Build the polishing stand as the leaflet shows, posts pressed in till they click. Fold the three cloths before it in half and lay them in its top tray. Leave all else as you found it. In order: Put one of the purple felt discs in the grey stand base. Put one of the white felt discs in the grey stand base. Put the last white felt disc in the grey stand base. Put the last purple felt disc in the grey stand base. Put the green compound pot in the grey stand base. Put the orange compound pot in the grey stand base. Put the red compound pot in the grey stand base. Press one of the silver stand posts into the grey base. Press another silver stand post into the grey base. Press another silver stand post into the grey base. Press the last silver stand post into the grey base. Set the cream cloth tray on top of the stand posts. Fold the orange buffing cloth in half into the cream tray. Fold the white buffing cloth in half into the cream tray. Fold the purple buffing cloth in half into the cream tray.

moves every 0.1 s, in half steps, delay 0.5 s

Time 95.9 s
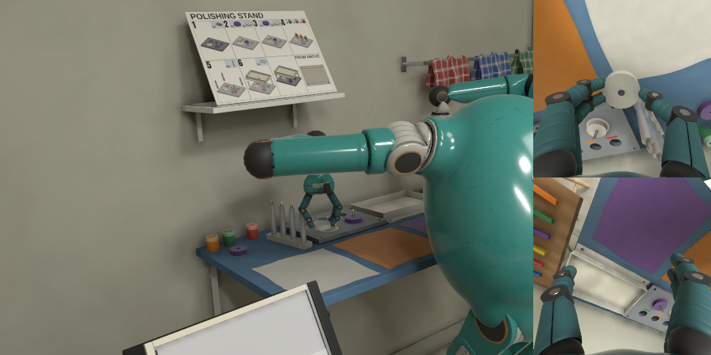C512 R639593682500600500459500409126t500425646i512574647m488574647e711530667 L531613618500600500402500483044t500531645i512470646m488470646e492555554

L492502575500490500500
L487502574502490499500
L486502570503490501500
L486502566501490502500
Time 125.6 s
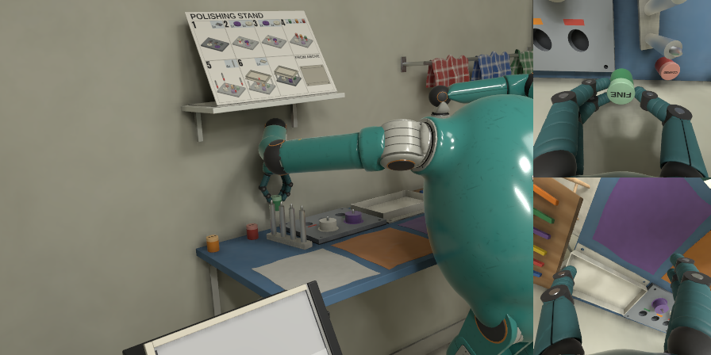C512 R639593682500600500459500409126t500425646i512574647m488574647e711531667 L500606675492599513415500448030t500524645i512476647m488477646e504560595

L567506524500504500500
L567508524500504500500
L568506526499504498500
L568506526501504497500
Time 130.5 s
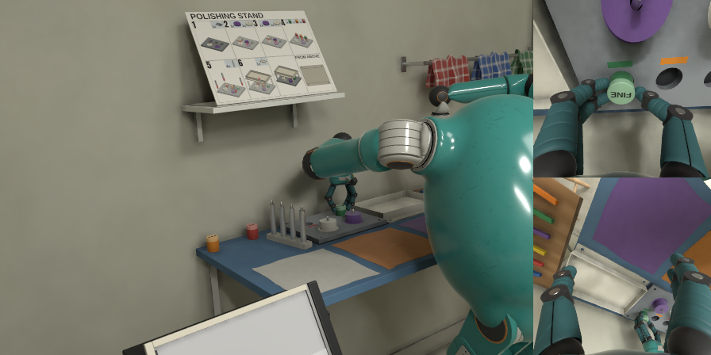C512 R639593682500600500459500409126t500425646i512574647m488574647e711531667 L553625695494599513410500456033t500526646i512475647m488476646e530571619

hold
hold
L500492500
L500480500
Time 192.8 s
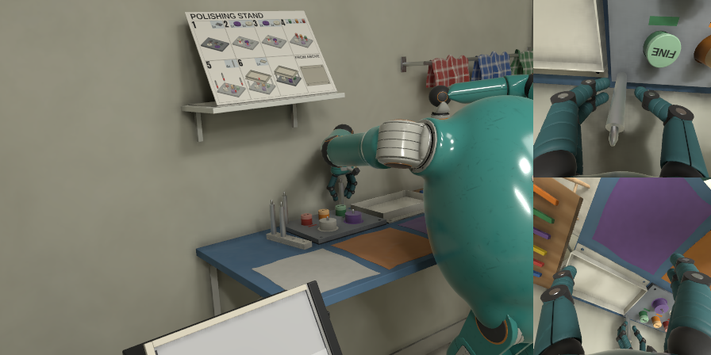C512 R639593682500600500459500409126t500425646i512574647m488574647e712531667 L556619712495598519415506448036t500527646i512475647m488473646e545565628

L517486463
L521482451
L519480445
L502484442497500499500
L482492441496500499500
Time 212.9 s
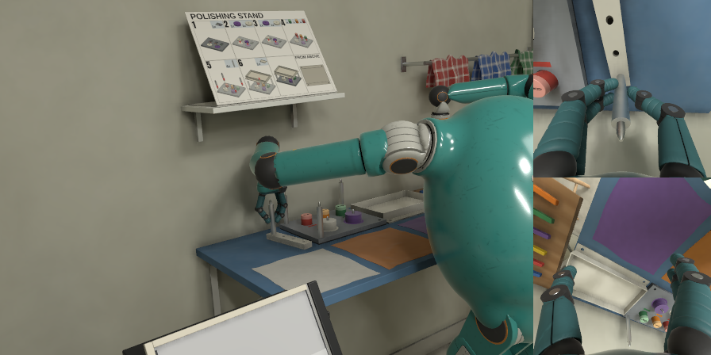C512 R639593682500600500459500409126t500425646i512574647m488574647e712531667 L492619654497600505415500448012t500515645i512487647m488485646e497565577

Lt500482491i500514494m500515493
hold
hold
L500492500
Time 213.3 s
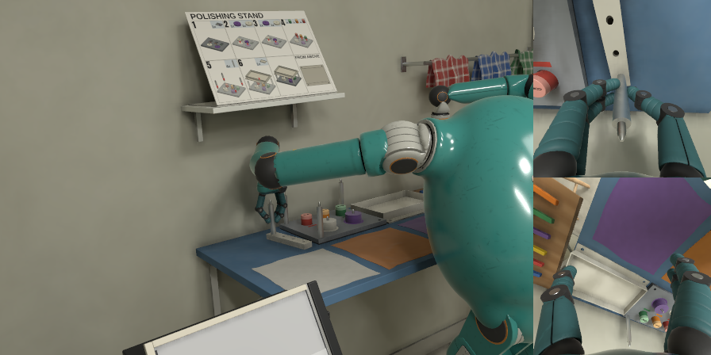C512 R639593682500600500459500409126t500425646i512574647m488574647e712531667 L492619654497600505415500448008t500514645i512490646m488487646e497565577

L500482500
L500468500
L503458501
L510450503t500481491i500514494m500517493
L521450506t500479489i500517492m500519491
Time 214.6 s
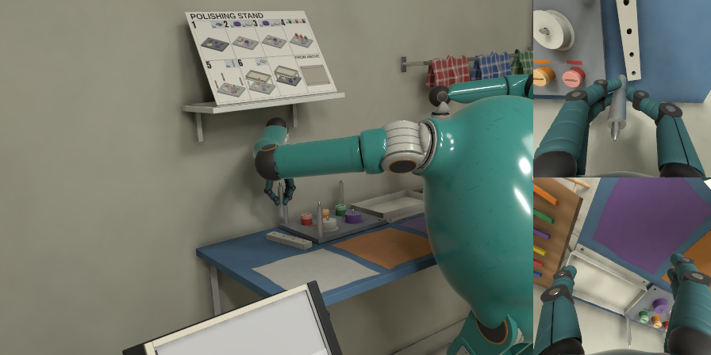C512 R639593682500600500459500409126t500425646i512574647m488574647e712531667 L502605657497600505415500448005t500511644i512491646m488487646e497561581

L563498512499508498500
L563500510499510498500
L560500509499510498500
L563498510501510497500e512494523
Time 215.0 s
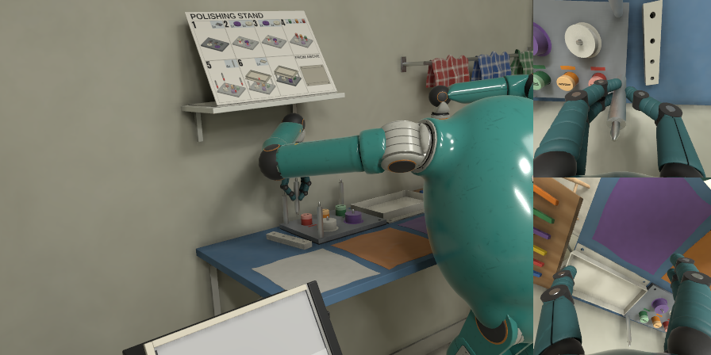C512 R639593682500600500459500409126t500425646i512574647m488574647e712531667 L516603661497600505414500448005t500511644i512491646m488487646e500562588

L563500510501512497500e513486525
L561500511502512499500e516492528
L563500510499510498500
L563500510499510498500
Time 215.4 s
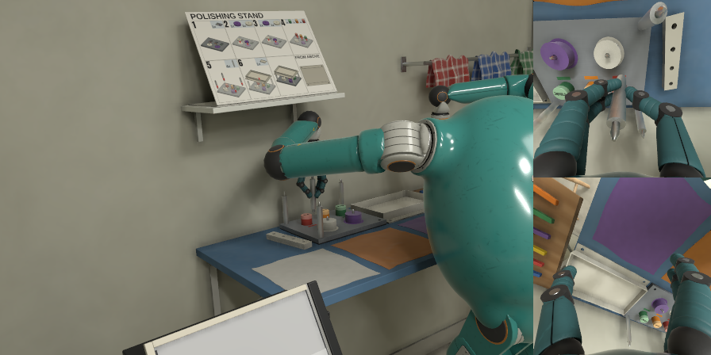C512 R639593682500600500459500409126t500425646i512574647m488574647e712531667 L528603663498600505412501453005t500511644i512491646m488487646e503563592

L563500510501512497500
L563500510501512497500
L560500509501510497500
L560500509501510497500
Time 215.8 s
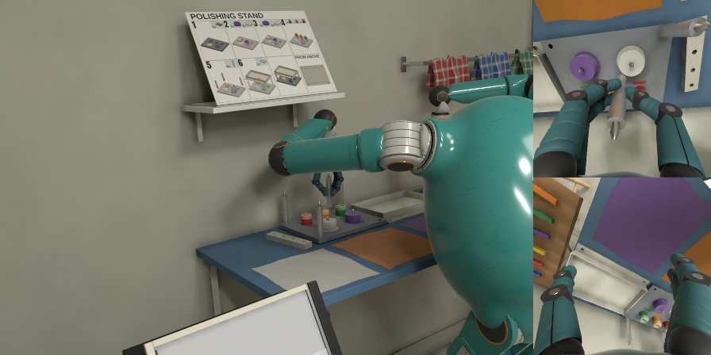C512 R639593682500600500459500409126t500425646i512574647m488574647e712531667 L542603665500600506408502461005t500511644i512491646m488487646e506562598

L560500509499510498500
L563500510500510500500
L563500512502512499500
L561502511501512497500
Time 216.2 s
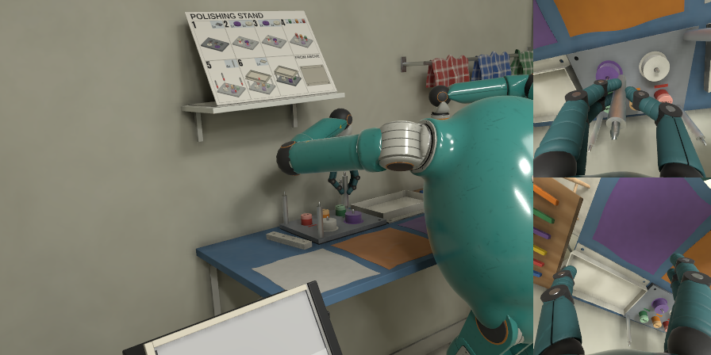C512 R639593682500600500459500409126t500425646i512574647m488574647e712531667 L555603667502600506405503468005t500511644i512491646m488487646e511563605

L556508509501510497500
L549516509501508497500
L532526506
L514532504
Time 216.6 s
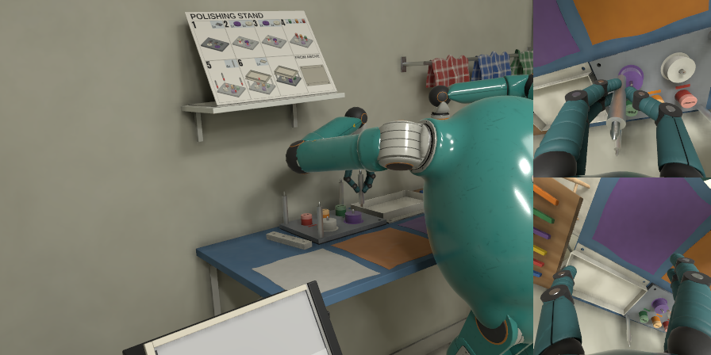C512 R639593682500600500459500409126t500425646i512574647m488574647e712531667 L569603670503600506403504476005t500511644i512491646m488487646e518564612

L505526502
L503516501
hold
L500502500
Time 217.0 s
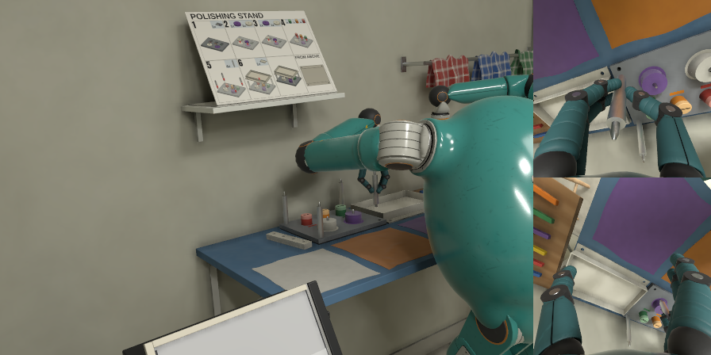C512 R639593682500600500459500409126t500425646i512574647m488574647e712531667 L580606672505600506402506483005t500511644i512491646m488487646e525566617

hold
L500500500
hold
Lt500476487m500523488
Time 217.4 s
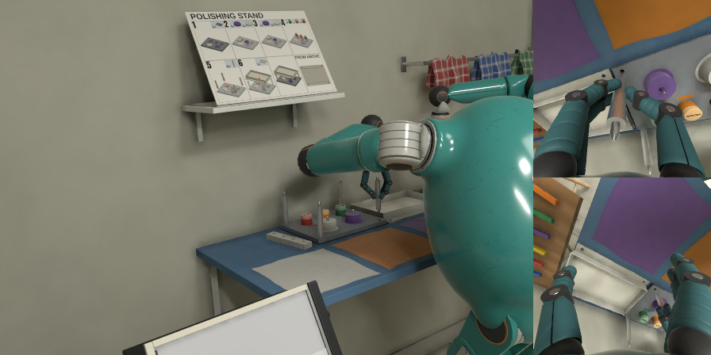C512 R639593682500600500459500409126t500425646i512574647m488574647e712531667 L581611672505600506402506483005t500511644i512491646m488487646e527568618

hold
L500502500499500503500
L502506499
L504508499501500502500
L503508497501500502500
L501508497499500503500
L502506499499500503500
L502506499501500502500
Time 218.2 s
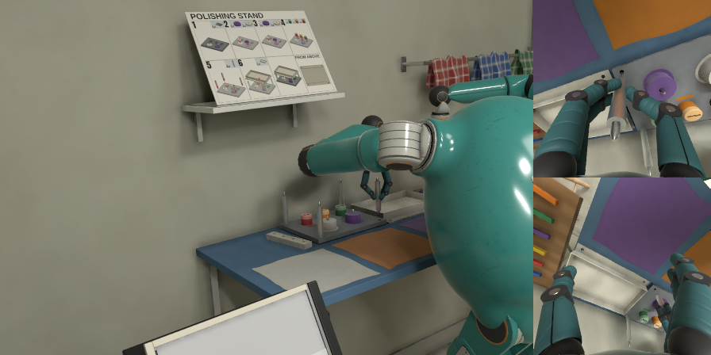C512 R639593682500600500459500409126t500425646i512574647m488574647e712531667 L581611672504600506402505483005t500511644i512491646m488487646e527569618

L502508499
L500508500
L500508500
L500508500
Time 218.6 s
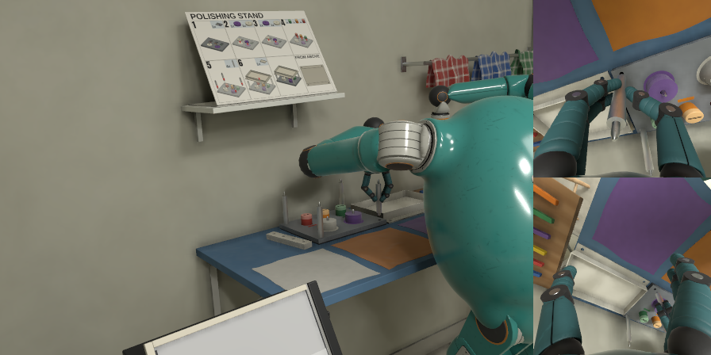C512 R639593682500600500459500409126t500425646i512574647m488574647e712531667 L581613672502600506402503483005t500511644i512491646m488487646e528569618

L500508500
L500506500
L500508500
L500508500
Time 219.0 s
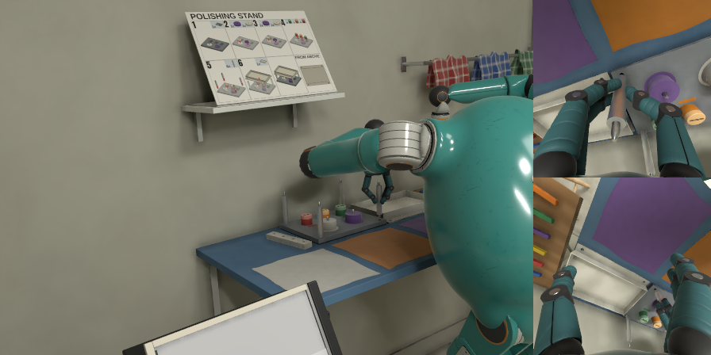C512 R639593682500600500459500409126t500425646i512574647m488574647e712531667 L582614672502600506402503483005t500511644i512491646m488487646e528570618

L500508500
L500506500
L500506500
L500508500
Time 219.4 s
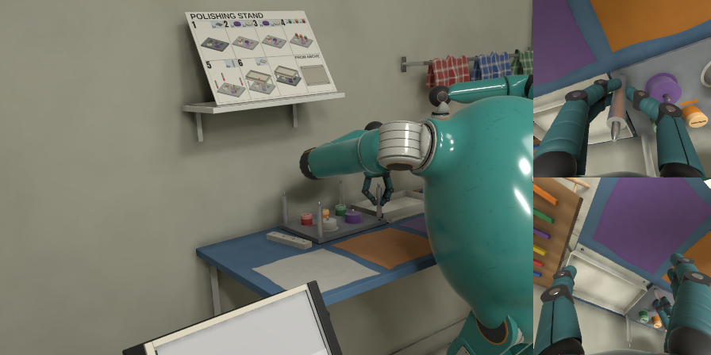C512 R639593682500600500459500409126t500425646i512574647m488574647e712531667 L582616672502600506402503483005t500511644i512491646m488487646e528571618

L500508500
L500508500
L500506500
L500506500
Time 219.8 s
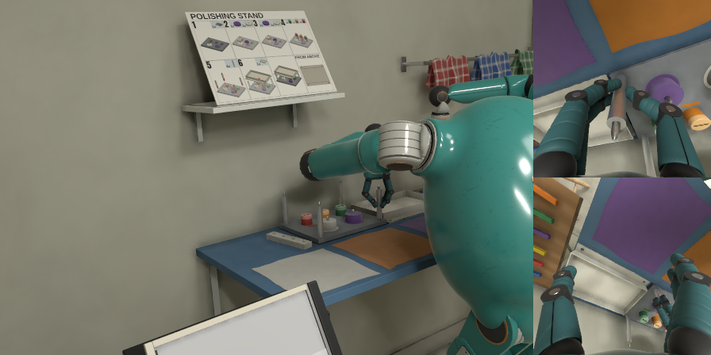C512 R639593682500600500459500409126t500425646i512574647m488574647e712531667 L582618672502600506402503483005t500511644i512491646m488487646e528572618

hold
L500500500
hold
hold
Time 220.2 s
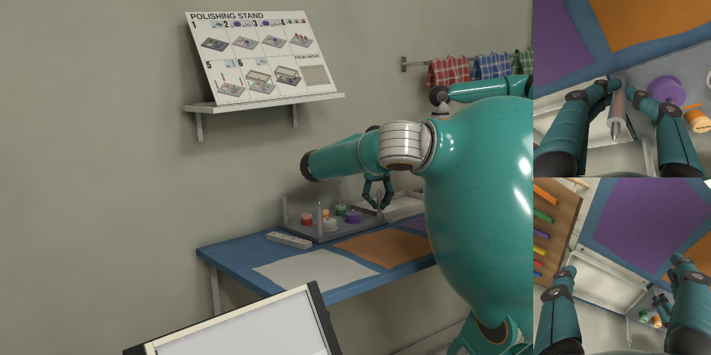C512 R639593682500600500459500409126t500425646i512574647m488574647e712531667 L582619672502600506402503483005t500511644i512491646m488487646e528572618

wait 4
L500504500
L500510500
L499514498
L499516498
L498516501
L498518501
hold
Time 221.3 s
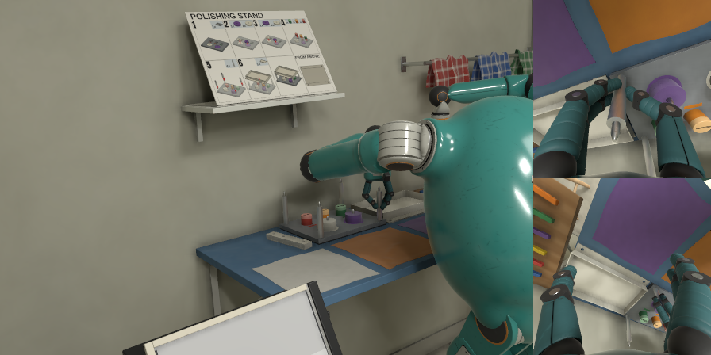C512 R639593682500600500459500409126t500425646i512574647m488574647e712531667 L582619672502600506402503483005t500511644i512491646m488487646e528572618

hold
hold
L499518498
Lt500477487i500517492m500524487
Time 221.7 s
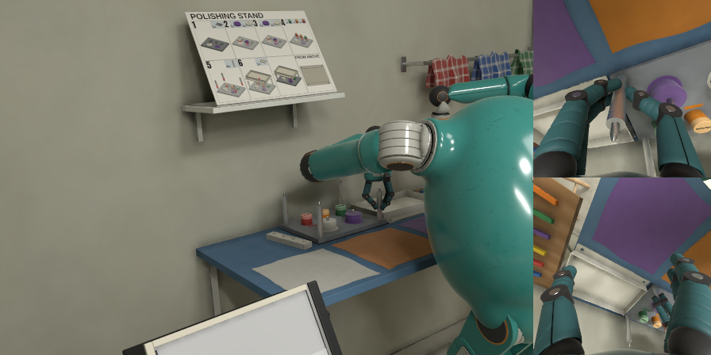C512 R639593682500600500459500409126t500425646i512574647m488574647e712531667 L582620672502600507402503483005t500511644i512492646m488488646e528573617

Lt500475486i500519490m500520491
hold
hold
L499510498
L499504498
L500498500
L500494500
L502492499
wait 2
L500500500
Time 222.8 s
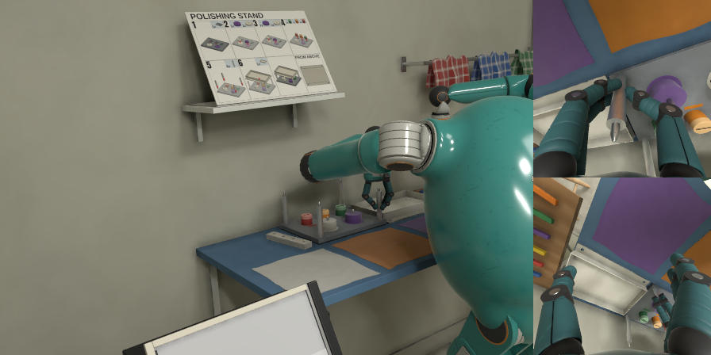C512 R639593682500600500459500409126t500425646i512574647m488574647e712531667 L582620672502600506402503483005t500511644i512492645m488487646e528573617

hold
hold
hold
hold
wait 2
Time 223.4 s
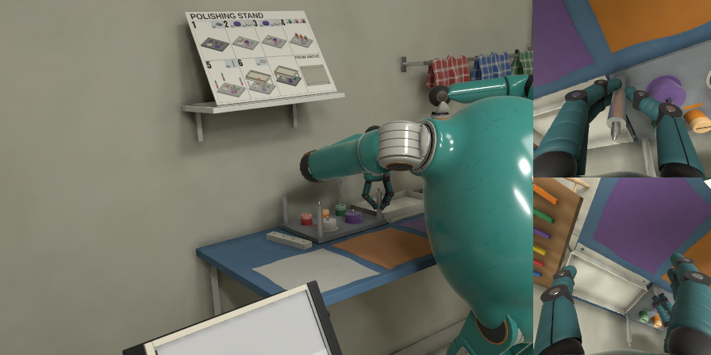C512 R639593682500600500459500409126t500425646i512574647m488574647e712531667 L582619672502600506402503483005t500511644i512492646m488487646e528573618

Lm500522490
Lt500482491i500514493m500516493
Lt500495498i500504499m500505499
Lt500501500i500499500m500499500
Lt500502500i500498500m500498500
Lt500503500i500497500m500497500
Lt500504500i500495500m500496500
Lt500514500i500482500m500487499
Lt500512501i500480500m500486500
Li500487500m500492500
Li500496500
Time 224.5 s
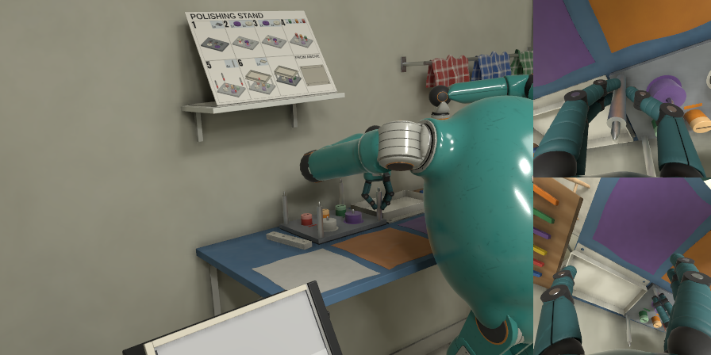C512 R639593682500600500459500409126t500425646i512574647m488574647e712531667 L582619672502600506402503483009t500514645i512490646m488485647e528573617

Lt500502500m500501500
hold
hold
R501502504500502500500t500501500i500499500m500499500 L501496502
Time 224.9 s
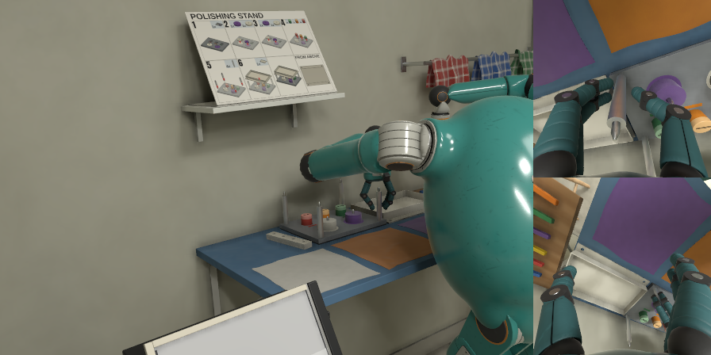C512 R639593682500600500459500409126t500425646i512574647m488574647e712531667 L582619672502600506402503483031t500524645i512477646m488475646e528573618

R503504508501504502500t500506502i500496501m500496501 L499494504
R505506513503506503500t500503500i500497500m500497500 L497492510
R506506517505508502500t500507502i500495502m500495502 L496494514
R505508521505512502500t500500499i500499499m500499499 L498494518
R506512523504514505500t500502499i500497499m500497499 L496494520
R506512525504514505500t500501499 L497494522
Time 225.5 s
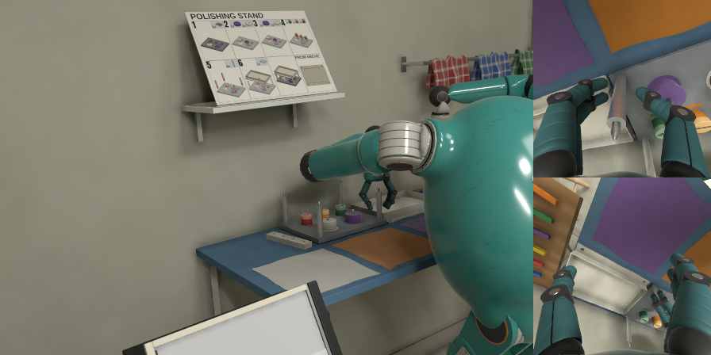C512 R639593682500600500459500409126t500425646i512573647m488573647e712531667 L582619672502600506402503483039t500528645i512472646m488473646e528572618

R507512527506512504500t500506499i500497499m500497499 L497494522
R507512527506512504500t500503500i500496500m500496500 L497494522
R506512525506514504500t500506500i500495500m500495500 L494494521
R506512525506514504500t500507500i500495500m500495500 L496494520
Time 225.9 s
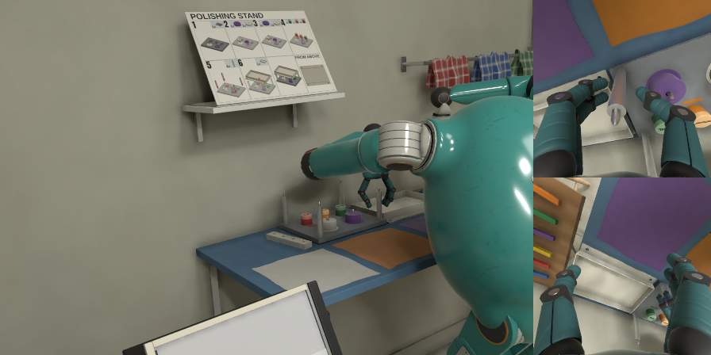C512 R640594686498600503453501412121t500431647i512569648m488569648e713532666 L581618675502600506402503483039t500528645i512472646m488473646e529571619

R506512525506514504500t500509500i500491500m500491500 L496494520
R509512527506514504500t500507499i500495500m500495500 L496494520
R508512525506514504500t500506499i500492500m500492500 L496494520501500502500i500499500
R507514527506512504500t500505500 L498494518503500503500t500497500i500502500m500503500
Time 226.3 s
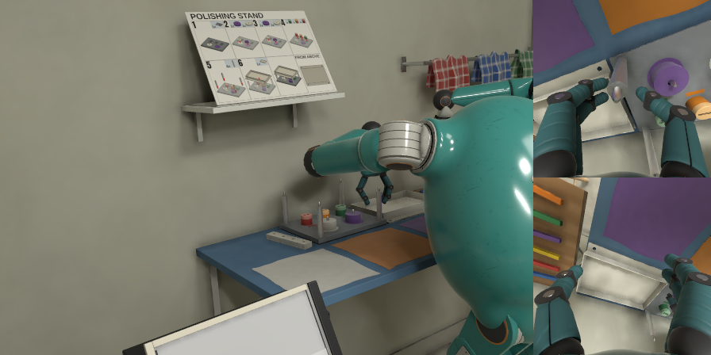C512 R642597692495600507444503417112t500435646i512564647m488564647e716534666 L580616680502600506402503483039t500528645i512472646m488473646e532569621

R508518529504512505500t500506500i500495500m500495500 L498496518506498506500t500499500i500501500m500501500
R508520529504514507500t500506500i500495500m500495500 L497496516508496506500t500497500i500502500m500502500
R508520529504514507500t500507500i500495500m500495500 L499494515508496506500t500500501i500499500m500500501
R510520528504512507500t500506500i500495500m500495500 L498496513507498508500t500501500i500501500m500499500
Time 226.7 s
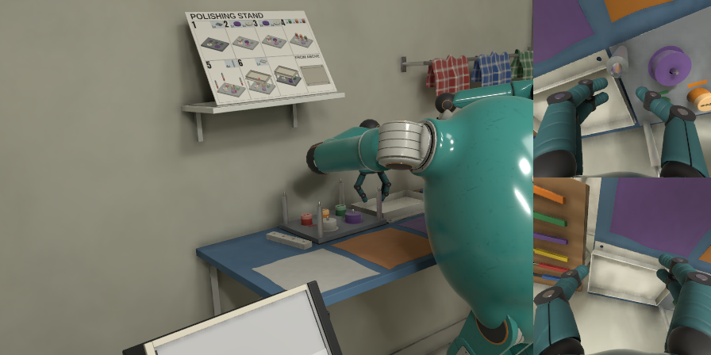C512 R643599697493599511436504423096t500444646i512557647m488557647e717535666 L579615684502600506402503483039t500528645i512472646m488473646e534568622

R508520529504512507500t500506500i500491500m500491500 L498496513507498508500t500501500m500499500
R509520527504514507500t500506500i500495500m500495500 L496498514506496506500m500500499
R507520527504514505500t500506500i500492500m500492500e502502499 L497496516508496506500t500499500i500499501
R507520527504514505500t500504500 L496496514508498506500i500501501m500501500
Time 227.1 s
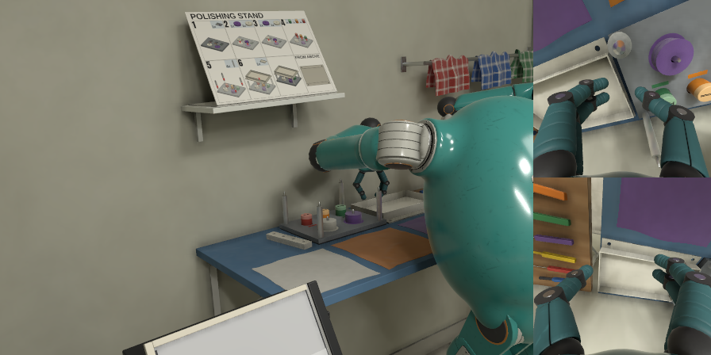C512 R645603703490598515429504430084t500451645i512551646m488551646e718537665 L579614688499600510402500481036t500526645i512473646m488474646e535566624

R506518525504512507500t500504500i500495500m500495500 L498496513506498506500
R507516521504510505500t500504500i500495500m500495500 L499498511506498506500
R506512519503508503500t500504500i500495500m500495500 L499498509506498504500
R502508512503506503500t500501500i500499500m500499500 L500498506503498503500
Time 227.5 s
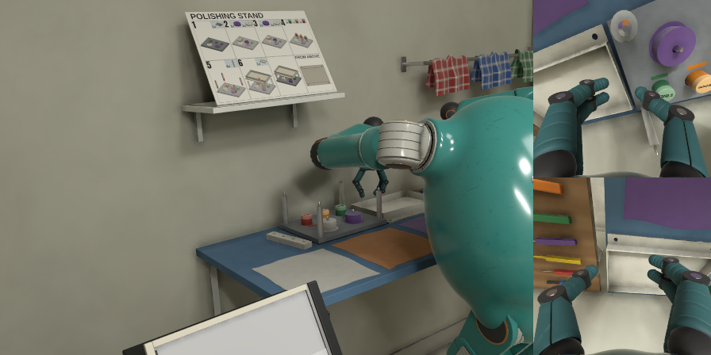C512 R647607709487597519422502437069t500458645i512543646m488543646e720540665 L578613691493599515402496479036t500527646i512474646m488474647e537565625

R503506508t500508498i500494499m500494499
Rt500501500i500498500m500498500
Rt500506499i500495499m500495499
Rt500498501i500500501m500500501
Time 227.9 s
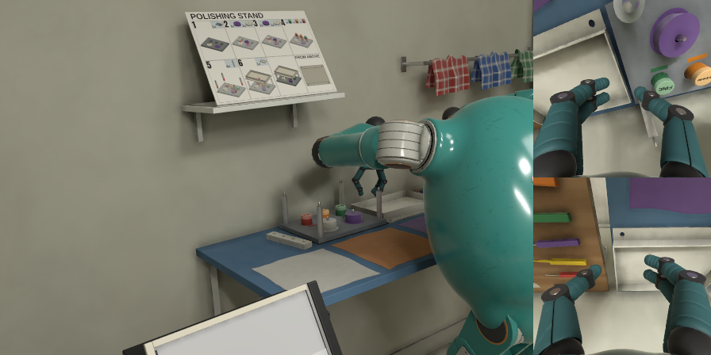C512 R648611715485596523417501445058t500463645i512538647m488538647e720541665 L577612694488597519403493477034t500526646i512475647m488475646e538564626

hold
Rt500497501 L501500502
R504500501500502500500 L503500503 B499500502
R511500502 L509500508500502500500 B498501505
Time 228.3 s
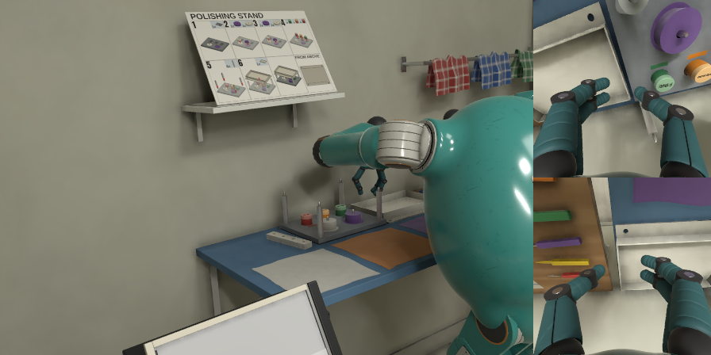C512 R649613717485596525415500447048t500468645i512533646m488533646e720542665 L577612695487597521403492476034t500526646i512475647m488475646e538564626

R520500504500504500500 L517500511500504500500 B497501508
R525498506500504500500 L523500518500506500500 B497501512
R532500508500506500500 L529500522500506500500 B496501515
R539500508500508500500 L534500524500506500500 B495502517
R543500509500508500500 L539500527502508499500 B493502519
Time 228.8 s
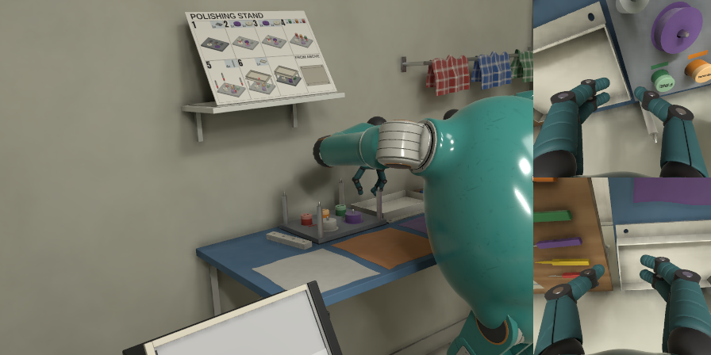C512 R649613717485596525415500447050t500466646i512533647m488533647e720542665 L577612695487597521403492476034t500526646i512475647m488475646e539564626

R545498508500508500500 L541498528503508501500 B493502521
R547500509500508500500 L542498530501508502500 B493502522
R550502510500508500500 L543500532500510500500 B493503522
R550502510500510500500 L543500532500510500500 B493503522
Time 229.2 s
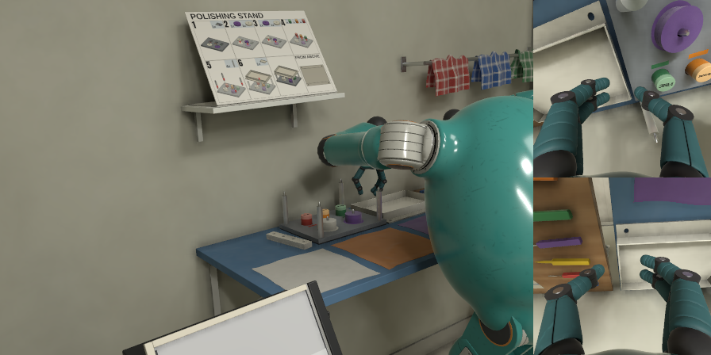C512 R649613717485596525415500447050t500466646i512533647m488533647e720541665 L577612695487597520403492476034t500526646i512475647m488475646e542563624

R547500507500510500500 L541500528502508499500 B493502522
R543498509500508500500 L539498529502508499500 B493502521
R541500509500506500500 L536500526500508500500 B494502518
R537500509500506500500 L531500523500506500500 B495502516
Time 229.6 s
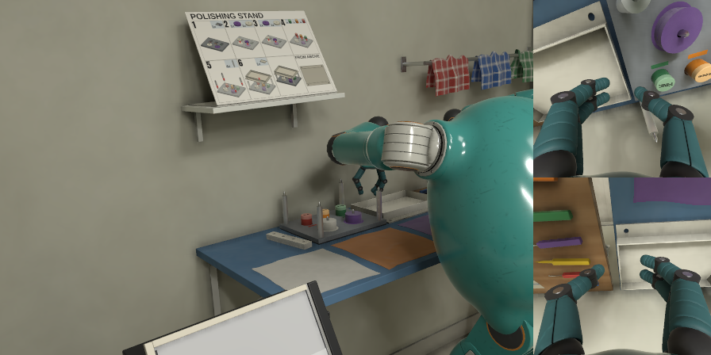C512 R649613717484596525415500447050t500466646i512533647m488533647e719541664 L578612695487597521403492476034t500526646i512475647m488475646e548561619

R527502506500506500500 L524502519501504502500 B496501514
R521500506 L520500514501504502500 B497501511
R516500503500502500500 L514500510 B498501507
L506500506502502499500
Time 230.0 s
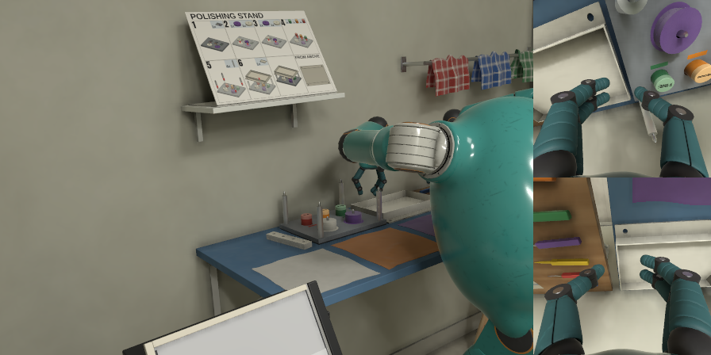C512 R649612717484596525415500447050t500466646i512533647m488533647e718540662 L577612695487597521403492476034t500526646i512475647m488475646e556559614

R502500499
hold
hold
hold
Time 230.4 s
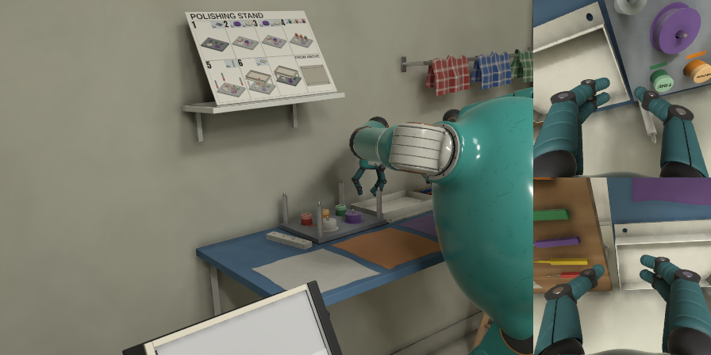C512 R648613717484596525415500447050t500466646i512533647m488533647e717539662 L577612695486597520403492476034t500526646i512475647m488475646e563557612

hold
R498502505 L500500500500498500500
R495504510t500501500i500499500m500499500 L501502502503494501500i500501500m500501500
R493506515501500502500t500505499i500496499m500496499 L499504503505490502500
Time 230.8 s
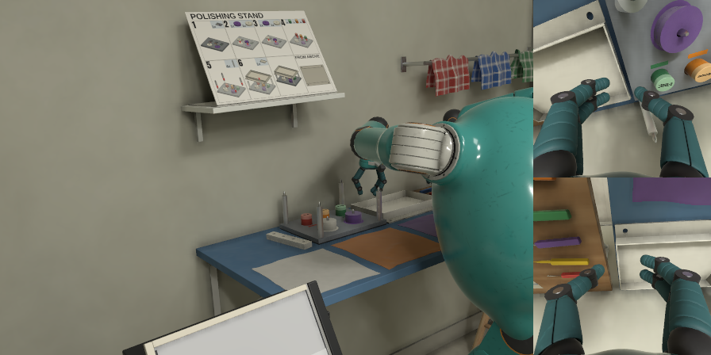C512 R649613717484596525415500447050t500466646i512533647m488533647e717539662 L577612695487597521403492476034t500526646i512475647m488475646e564557611

R490506520503500501500t500503500i500496500m500496500 L499506503505488502500t500499500
R488510525503500501500t500506499i500495499m500495499 L499506503505484502500m500501500
R485512530503502501500t500502500i500497500m500497500 L499506504507482502500i500501500
R486512532503502501500t500505499i500496499m500496499 L499508504508480504500t500496499i500504499m500503500
R484510533503500501500t500502500i500497500m500497500 L499508503508480504500t500498500i500502500m500502500
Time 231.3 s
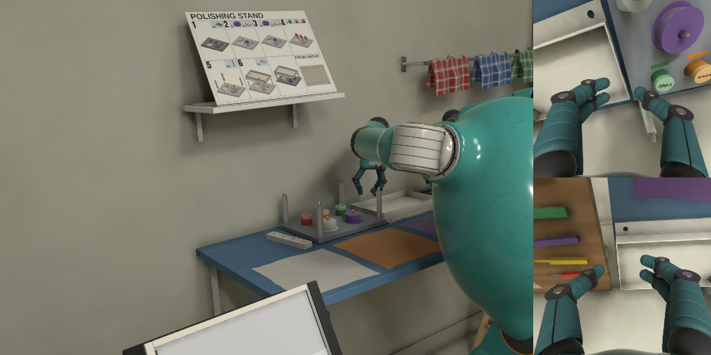C512 R648613718484596525415500447049t500467646i512533647m488533647e716539662 L577612695486596522404492473034t500526646i512475647m488475646e564557611

R486514532503500503500t500505499i500496499m500496499 L499510503508480504500t500496499i500503499m500502499
R487518530505500502500t500502501i500498501m500498501 L499514503508480504500t500501500i500501500m500499500
R489524525t500504500i500497500m500497500 L499522504507486502500t500500501m500500501
R491530518t500510497i500492498m500492498 L499528503504492501500t500501501m500500501
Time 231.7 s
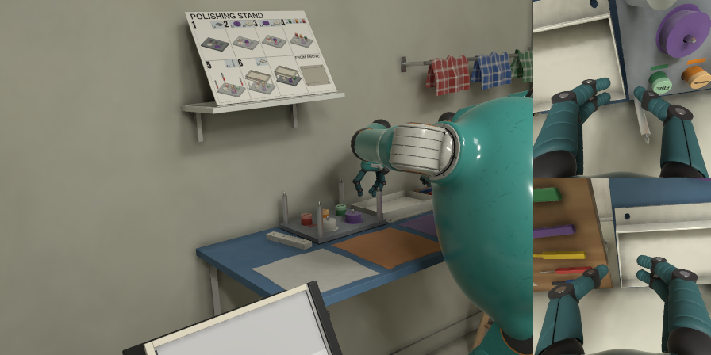C512 R645615724483595527415500447039t500472645i512528646m488528646e713542664 L577614696481595525408492461032t500525645i512476647m488476646e564558611

R497534510t500501500i500499500m500499500 L498532501503496501500i500499500
R499534503t500505499i500495499m500495499 L500532500t500499500i500501500
R500530500t500496502i500501501m500501501 L501530502i500500501m500501500
R500524500t500501500i500499500m500499500 L500524500i500501500
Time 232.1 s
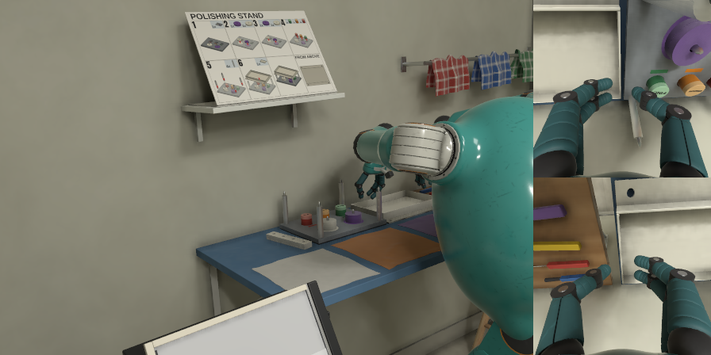C512 R642618731482594529415500447032t500476645i512525646m488525646e708545667 L576616697475593527415492448027t500523645i512479646m488478646e566560611

R500516500t500497501i500501501m500501501 L500516500
R500510500i500501501m500501501 L500510500
Rt500498501
Li500499500
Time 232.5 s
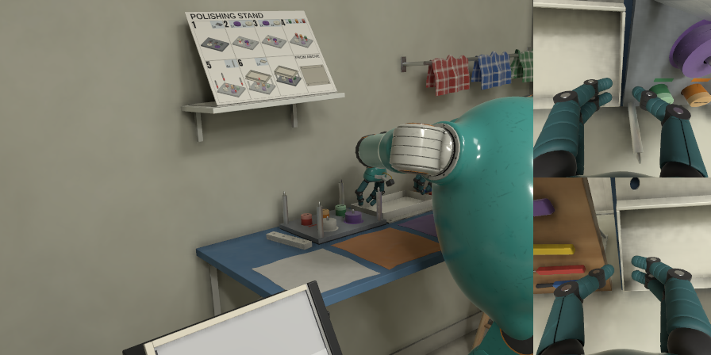C512 R642626733482594529415500447022t500481644i512520646m488520646e705549668 L576623697474592527417492445027t500523646i512479646m488478647e567563611

hold
hold
R500502500t500501500i500499500m500499500 L500502500t500499500i500501500m500501500
R500506500 L500506500i500501500
